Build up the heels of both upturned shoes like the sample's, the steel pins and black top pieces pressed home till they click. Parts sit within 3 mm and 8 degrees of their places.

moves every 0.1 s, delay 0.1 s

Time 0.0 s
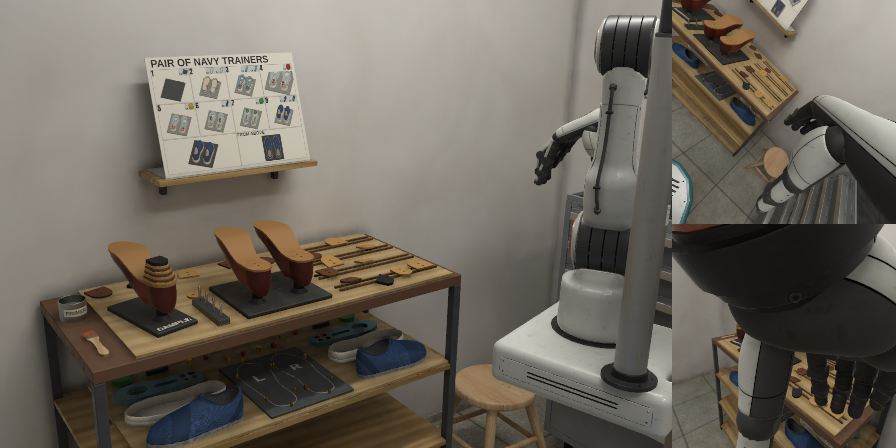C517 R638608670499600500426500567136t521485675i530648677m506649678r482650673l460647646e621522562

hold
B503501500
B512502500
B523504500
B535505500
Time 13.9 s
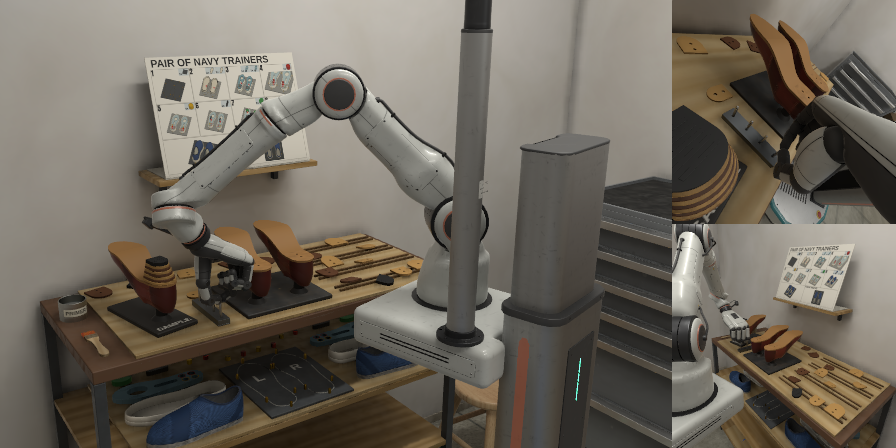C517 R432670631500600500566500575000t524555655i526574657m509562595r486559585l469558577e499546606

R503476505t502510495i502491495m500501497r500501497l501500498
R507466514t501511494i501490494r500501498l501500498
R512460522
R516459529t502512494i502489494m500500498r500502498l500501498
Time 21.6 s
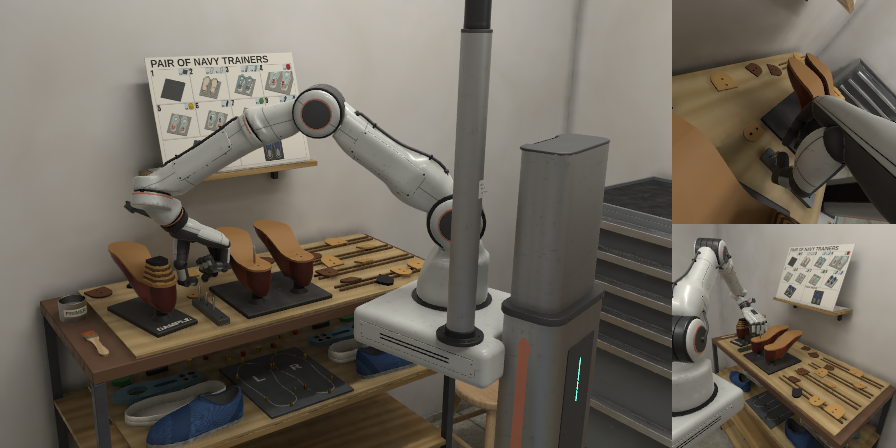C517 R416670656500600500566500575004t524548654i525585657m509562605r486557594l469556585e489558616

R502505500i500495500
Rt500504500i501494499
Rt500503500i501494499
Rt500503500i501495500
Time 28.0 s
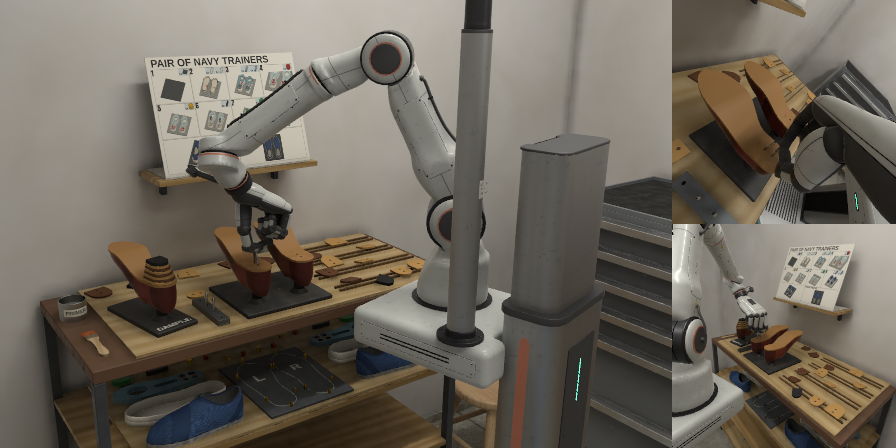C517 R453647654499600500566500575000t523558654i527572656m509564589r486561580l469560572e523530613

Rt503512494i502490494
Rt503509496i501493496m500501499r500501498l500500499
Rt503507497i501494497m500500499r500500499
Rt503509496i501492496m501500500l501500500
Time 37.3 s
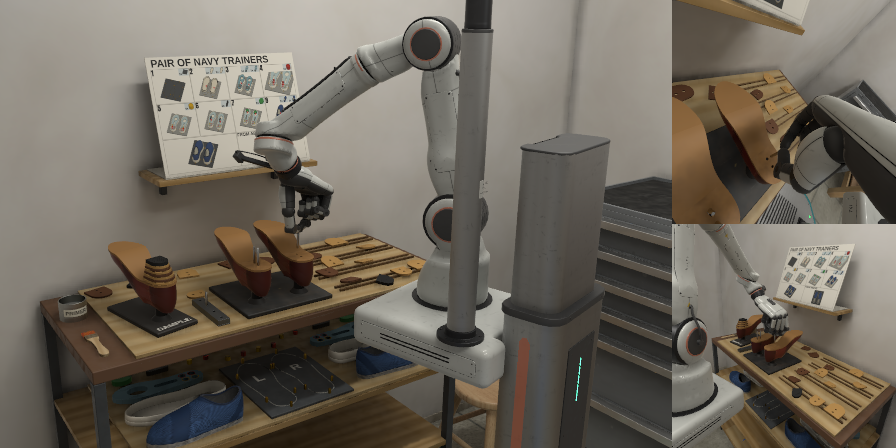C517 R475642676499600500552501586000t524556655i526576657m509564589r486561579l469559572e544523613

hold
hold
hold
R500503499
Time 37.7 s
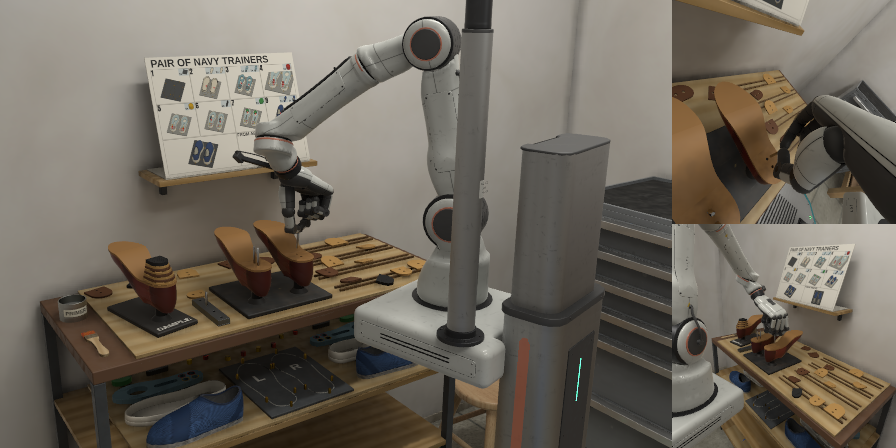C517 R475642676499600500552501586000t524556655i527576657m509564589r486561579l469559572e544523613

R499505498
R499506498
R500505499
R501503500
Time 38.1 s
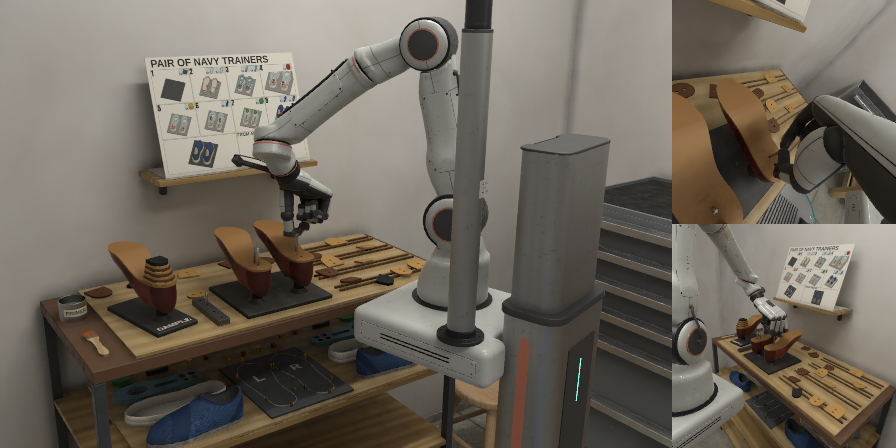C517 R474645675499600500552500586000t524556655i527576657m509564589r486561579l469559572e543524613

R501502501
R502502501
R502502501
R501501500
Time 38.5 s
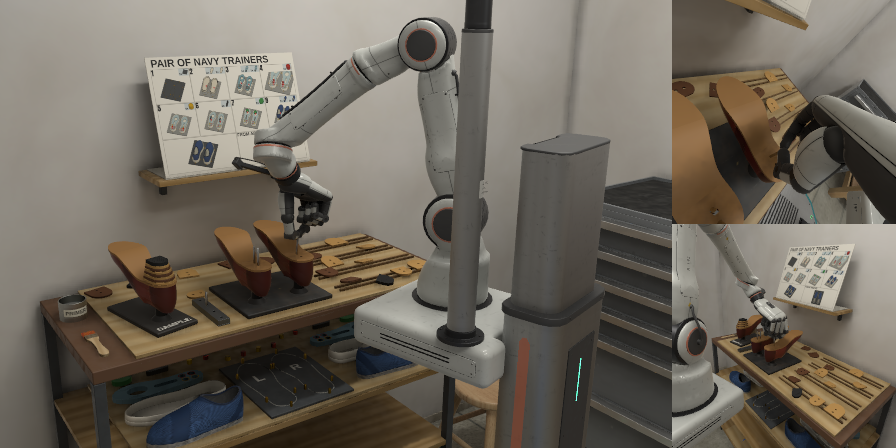C517 R475646676499600500552501586000t524556655i527576657m509564589r486561579l469559572e542524614

R500502500
R500502500
R500502500
hold
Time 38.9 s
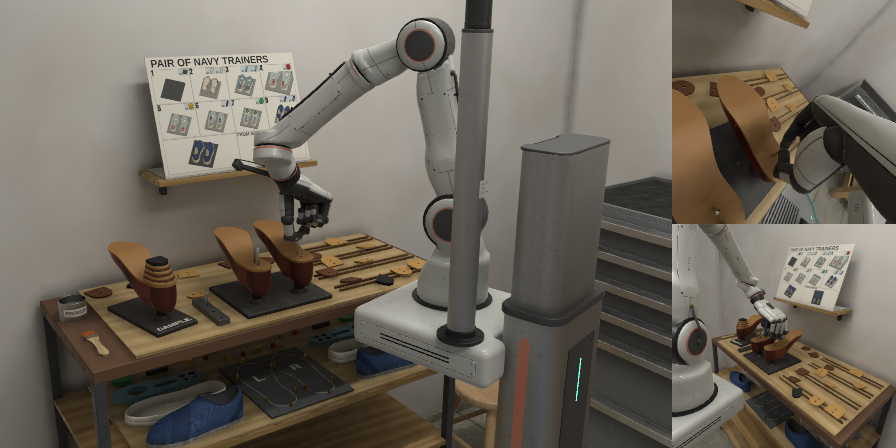C517 R474647676499600500552501586000t524556655i527576657m509564589r486561579l469559572e541524614

R501501500t502506497i501495498
hold
Rt502507497
Rt502510495i501492496m500499501
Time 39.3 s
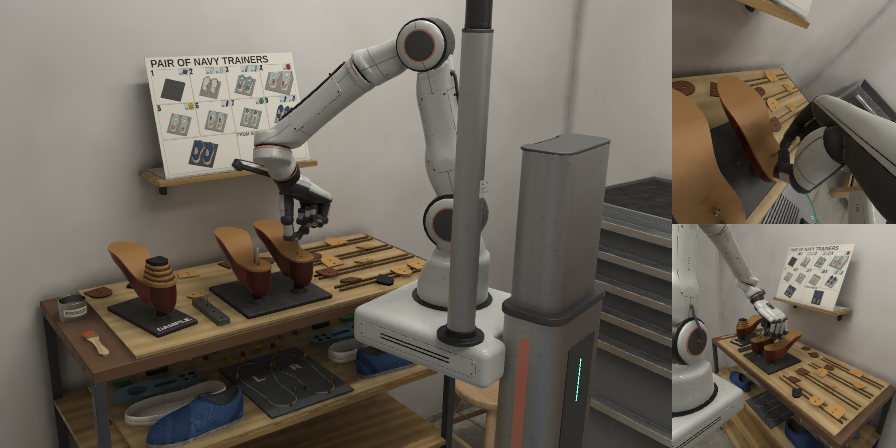C517 R474647676499600500552501586000t525556655i527576657m509564589r486561579l469559572e541524614

R500503500t502516492i502486492m500499502r500499502l501500501
R500505500t504524486i504479486r500499501
R501507500t505528483i506475483m499500500
R501510500m500501499r499501499l500500499
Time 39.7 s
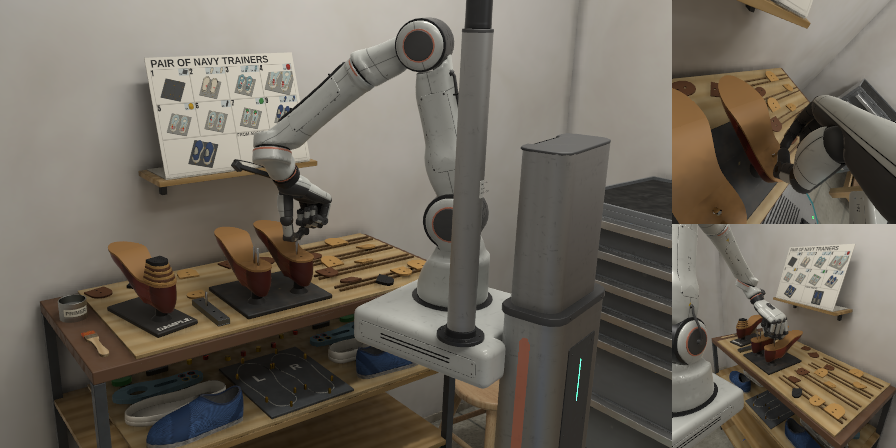C517 R474647676499600500552500586000t525556654i526576657m509563591r486560581l469559573e541524614

R501511500
R501511500t504527484i506474482
Rm500500499
hold
R501511500
hold
Rt504526486i506476484r500500499
R501507500t503523488i505478487
R501502500t503521489i504480488
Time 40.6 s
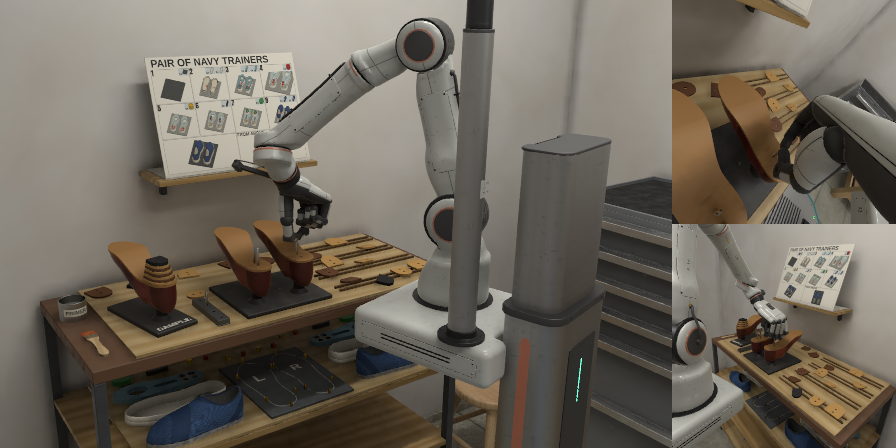C517 R474647676498600500552500586000t525556654i526576657m509564589r485561580l469559572e541524614

R501500500t503519490i504482489
R501498500500500499500t503518490
Rt502517491i503483490
R501498500t502515492i503485491r500501499
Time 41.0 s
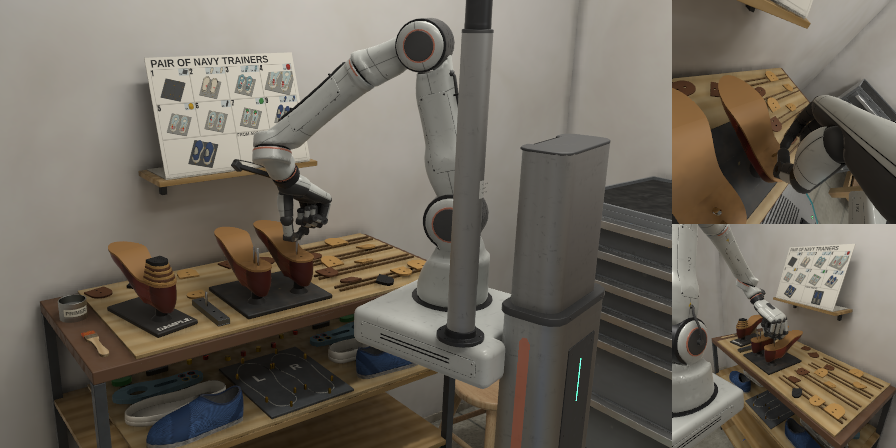C517 R474647676500600500552500586000t525556655i526576657m509564589r485561579l469559572e541524614

Rt502514492i503486491
Rt500511494i501489493
Rt500509495i500491494
Rt500503498i500497498
Rt501499500i501500500
R501499500t501498500i501501500
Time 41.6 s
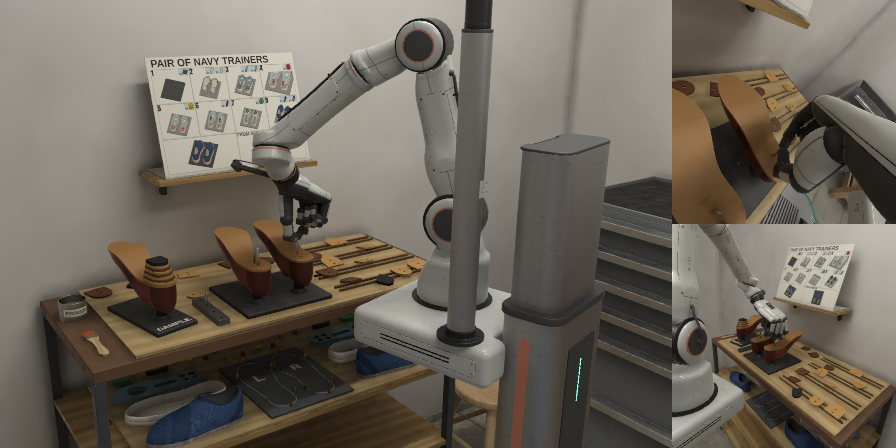C517 R474647676500600500552500586000t525556655i528575658m509564589r486561579l469559572e541524614

R501500500t501498500i501503500
R501500500t500496500i500506500m500499503r500499502l500499502
R501498500t499493500i498509500m500499508
R501492500t499495500m500499508r500497508l501497507
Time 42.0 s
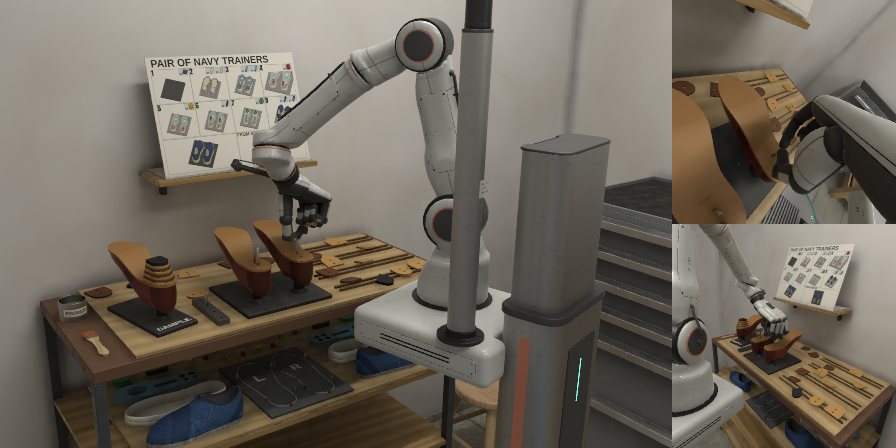C517 R474647676500600500552500586000t526553655i529580657m509563590r486561580l468559573e541524614

R498486498i498504499m500500509r500498505l501498505
R487483491t499500499i498501499m499500508r500498509l501498508
R474484484m499499507r500499507
R461490479r500499507l501500505
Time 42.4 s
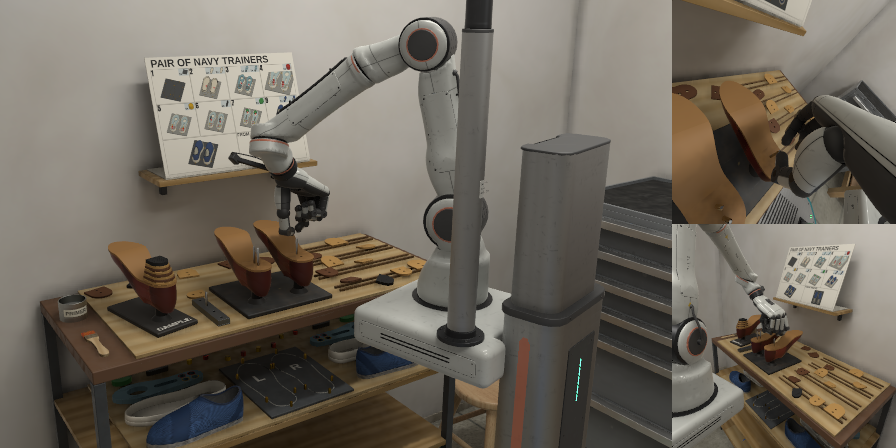C517 R470641673499600500552500586004t525549655i526585657m509563602r486558589l469556581e541524613

R453497476500501500500i500499500m500500502r500500503
R451506476499508500500l501500502
R451512477499515501500m500500501
R454518479499521501500
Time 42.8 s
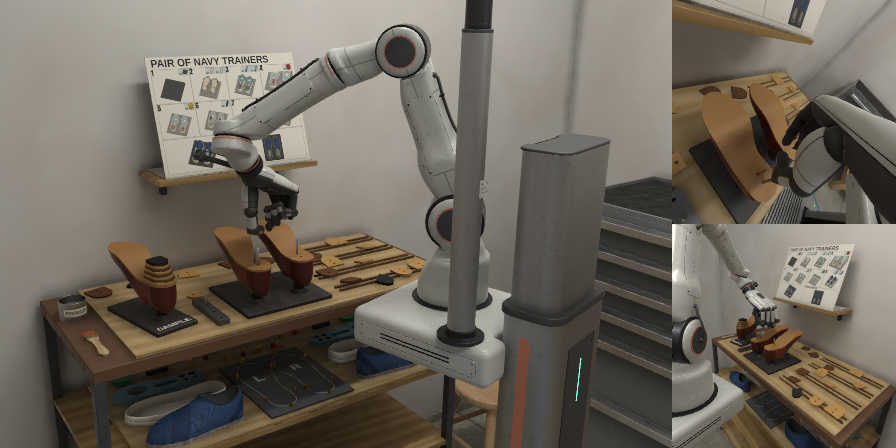C517 R449640663500600501559499581004t524549654i525585657m509562605r486557593l470556584e521531615

R457522479499525501500
R460528480499526501500
R463532480499526501500
R469535482499523501500
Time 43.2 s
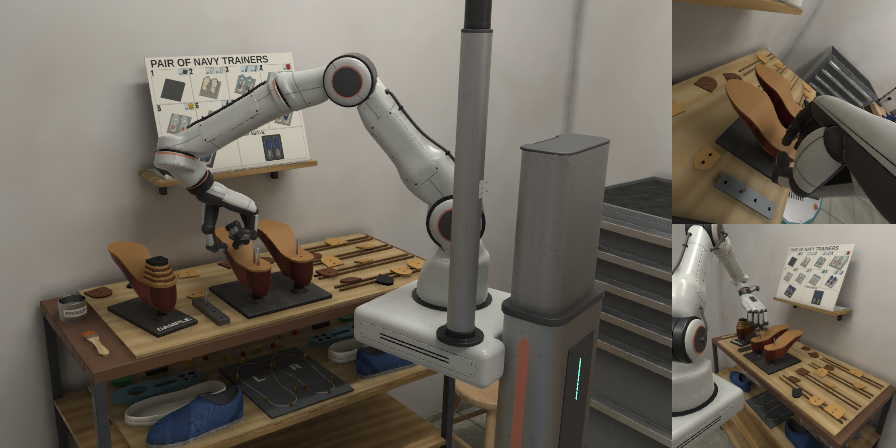C517 R432649655501600501582499558003t524549654i526585657m509561605r486557593l470555585e502544616

R475537484499518501500
R485531489499511501500
R494522496
R500511500
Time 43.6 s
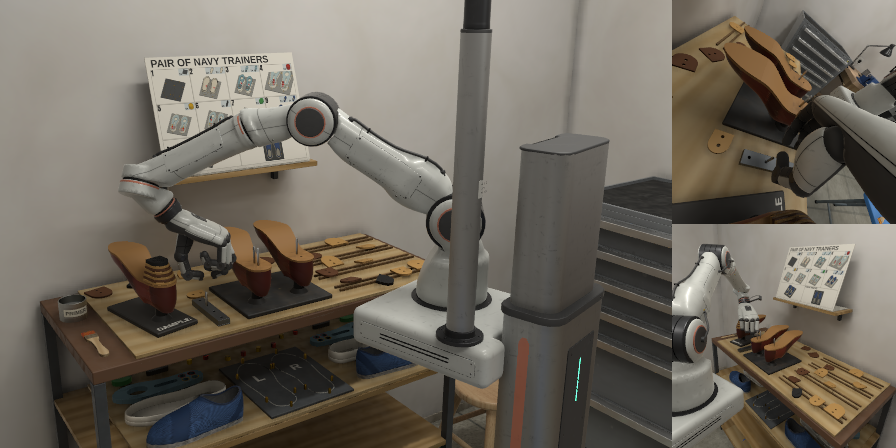C517 R421665647502600501595498532003t524549654i526585657m509561605r486557593l470555585e485564618

hold
hold
R501499500500500501500
hold
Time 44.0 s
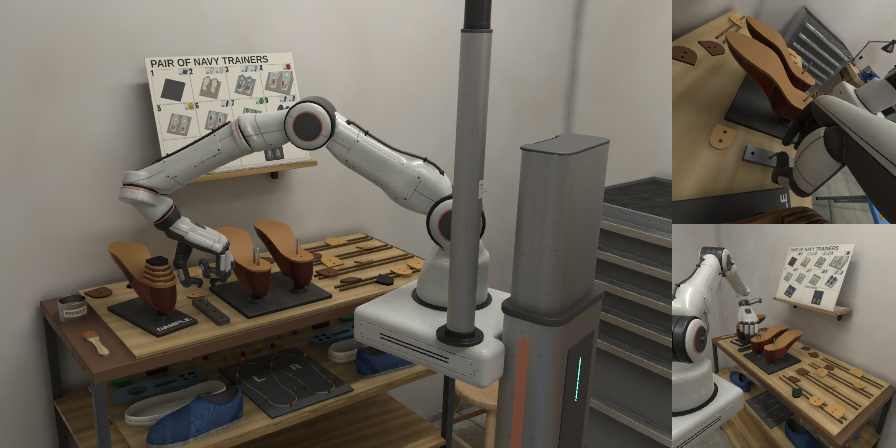C517 R421667647501600500594499533003t524549654i526585657m509561605r486557593l470555585e485563618

R501500500
R502502500
R502505500
R502509500500500501500
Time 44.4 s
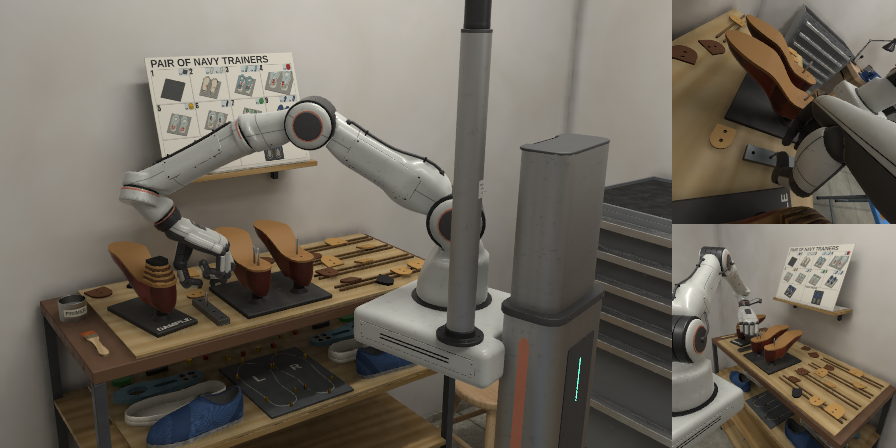C517 R421668647500600501594499533003t524549654i526585657m509561605r486557593l470555585e485564618

R502511500t500504500i500495500
R502508500
R501504500i500495500
Rt500503501i501494500
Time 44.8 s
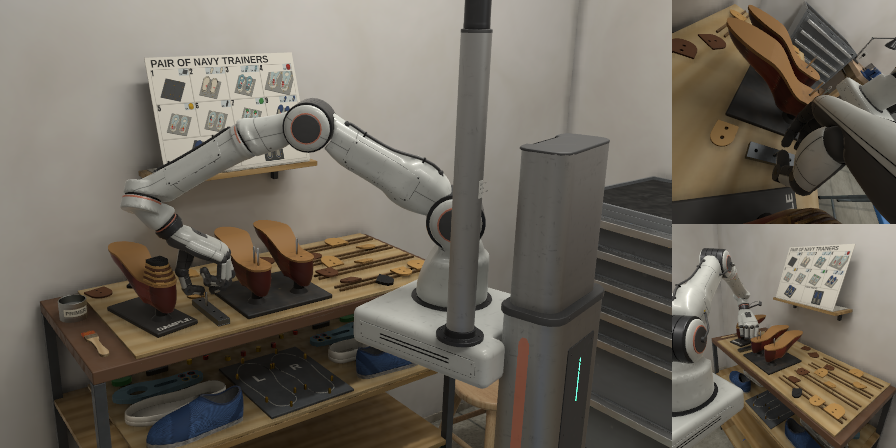C517 R421672647500600501595500533000t524552654i526581657m509561605r486557593l470555585e484565618

hold
Rt500503500i501494499
Rt500504499
Rt500503498i500497498l500500499
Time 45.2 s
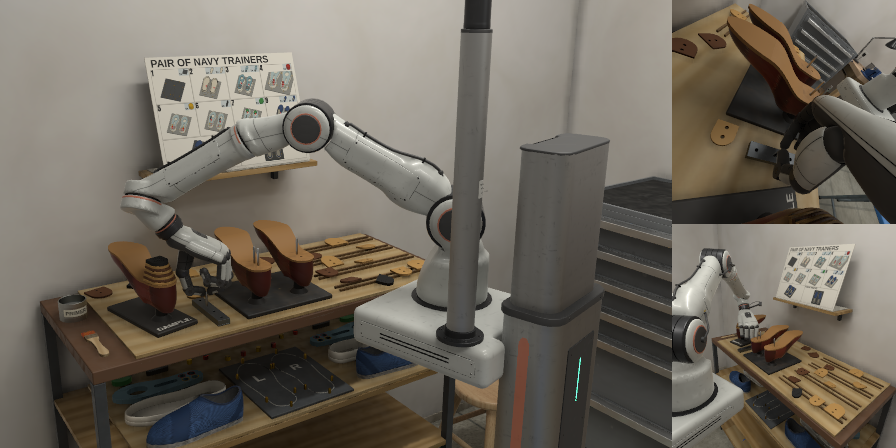C517 R421672647500600501595500533000t524554655i527577657m509561605r486557593l470555585e484565618

Rt501503498i501496498m500500496r500500496l500501497
Rl501500496
Rt501503499m500500496r500500496l501501496
Rt500504498i500496498m500501497r500501497
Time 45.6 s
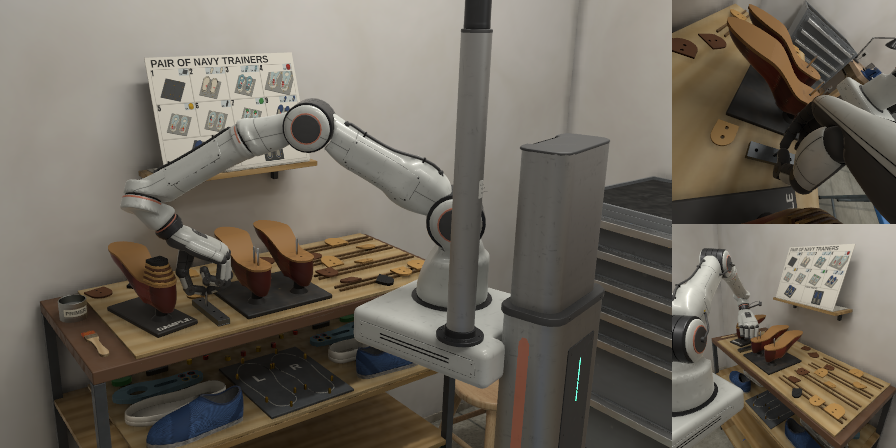C517 R421672647500600501594500533000t525555654i527575656m509561601r486557590l470556581e484565618

R502499500t500505498m500501496r500501497l500501497
R502497500
R501495500t501506497i501495497m500500497r500501497l500501498
R501493500
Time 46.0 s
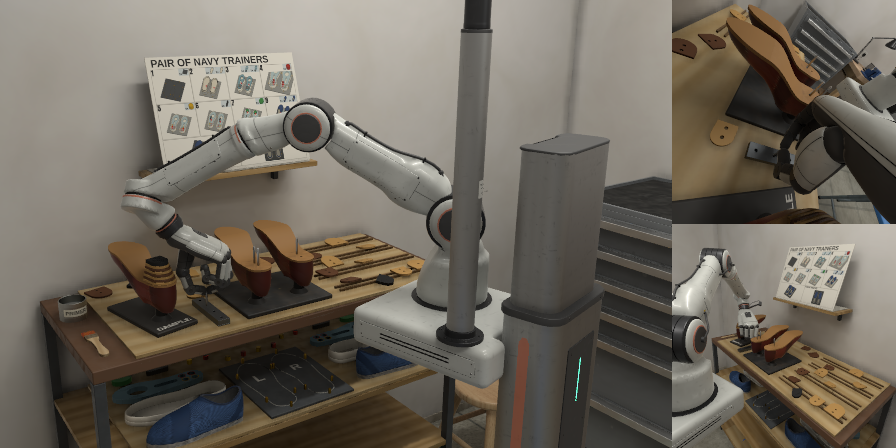C517 R421671647500600500594500533000t524555654i526575656m509563597r486558586l470557578e485564618

R501491500t501507497i501493497m500500497r499501497l500501498
R502487500
R504481498t501508496i501492496m500501497r499501497l500500498
R510474495t502510495i502491495m500501497r500501497l501500498
